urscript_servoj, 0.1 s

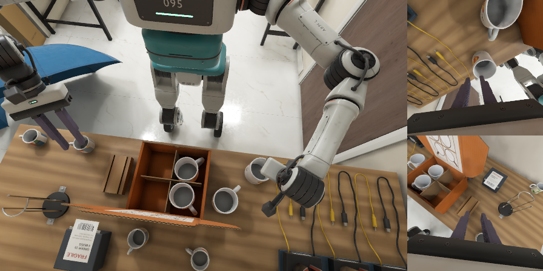R joints 85 74 -77 122 -98 69 23, 483 -268 1000, 45 22 -87, 45 -89 0, 35. L joints 89 43 -92 70 -89 106 1, 488 354 921, -30 15 -94, -45 -89 0, 28. Torso joints 366. Base. Camera 629 123 1559, -35 -2 -94, -11 99 2
servoj([1.4806, 1.2926, -1.3491, 2.1311, -1.7159, 1.2122, 0.3981]) # right
rq_move(186) # right
servoj([1.5464, 0.7438, -1.6144, 1.2246, -1.5596, 1.8544, 0.0141]) # left
rq_move(199) # left
set_torso([0.366])
set_base([0.000, 0.000, 0.0000])

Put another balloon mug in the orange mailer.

servoj([1.5221, 0.7408, -1.6192, 1.2193, -1.5697, 1.8285, 0.0124]) # left
set_base([0.000, 0.000, 0.0003])
